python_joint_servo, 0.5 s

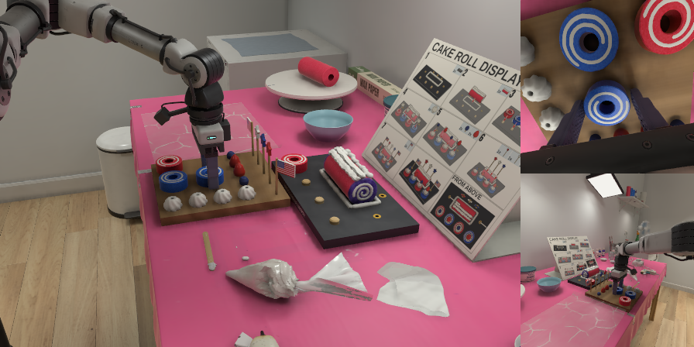R joints -80 100 103 125 -91 -73 -43, 609 131 794, 1 0 -100, 2 100 0, 64. Torso joints 580. Base. Camera 455 -801 1280, 24 86 -46, 96 -28 -1
arm.servo_j([-1.402, 1.752, 1.793, 2.190, -1.586, -1.280, -0.748])
arm.gripper.move(0.064)
torso.move(0.580)
base.move(0.000, 0.000, 0.000)

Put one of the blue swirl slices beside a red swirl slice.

arm.gripper.move(0.058)
base.move(0.000, 0.000, -0.001)
